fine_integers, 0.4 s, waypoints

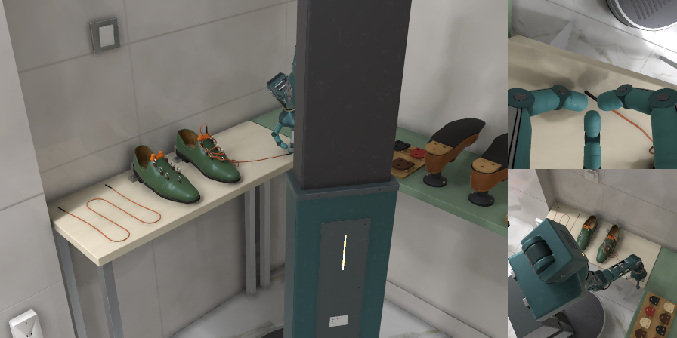R 471 -18 17, -4 11 -99, -40 91 12, 13, tips 0 -15 137, 13 7 137, -13 8 137. Base. Camera -1230 386 934, 86 -14 -49, -17 -99 -1
47062,-1805,1728,6469,-30532,-1851,1326,0,-1478,13658,1291,745,13694,-1308,755,13714,0,0,0

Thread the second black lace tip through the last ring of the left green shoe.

46745,368,2119,16925,-26401,-171,1364,0,-1421,13661,1325,776,13729,-1361,776,13713,3,0,1
